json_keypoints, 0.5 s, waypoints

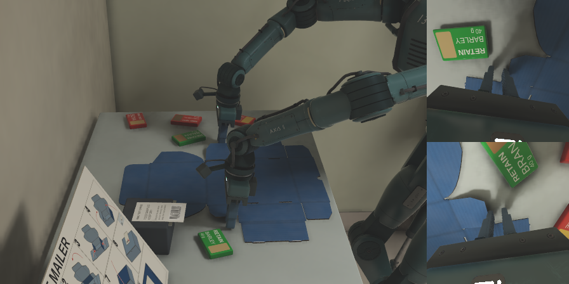R 590 -175 21, 13 -7 -99, 2 -100 7, 18. L 586 242 19, 15 4 -99, 0 -100 -4, 18. Base. Camera 650 1466 850, -2 -89 -45, -100 3 -1
{"right": {"points": [574.3, -167.6, 139.3, 589.7, -156.6, 19.3, 590.4, -194.2, 21.9]}, "left": {"points": [568.2, 238.2, 137.8, 585.7, 223.2, 18.5, 585.6, 261.7, 19.9]}, "base": [0.0, 0.0, 0.000]}

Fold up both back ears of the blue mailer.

{"right": {"points": [574.1, -133.9, 177.9, 589.4, -114.7, 58.8, 590.2, -154.3, 59.1]}, "left": {"points": [568.4, 203.7, 177.4, 585.9, 180.9, 59.2, 586.0, 221.4, 58.3]}}
